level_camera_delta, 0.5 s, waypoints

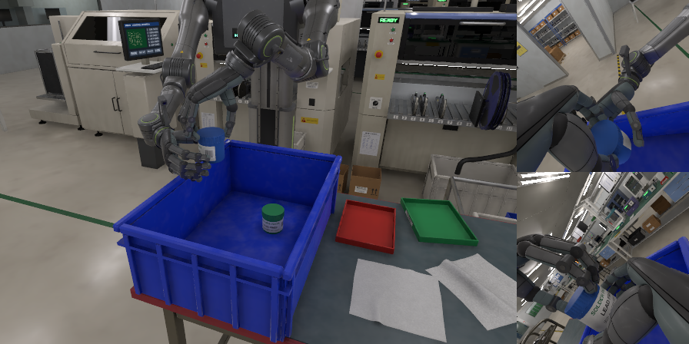R -116 327 761, 97 6 -23, -24 4 -97, 81, tips 18 6 148, 25 105 149, 5 105 149, -15 106 145, -33 108 129. L -112 274 764, -2 100 5, 100 2 1, 57, tips 17 -19 148, 25 -94 149, 4 -95 150, -15 -88 145, -33 -104 131. Camera 1402, 0 45 89, 100 0 0

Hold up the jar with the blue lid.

R500500500500500500491t500505500i500494500m500495500r500495500l500493501 L499499500500500500485t504462489i499524495m500515496r500500500l500500500
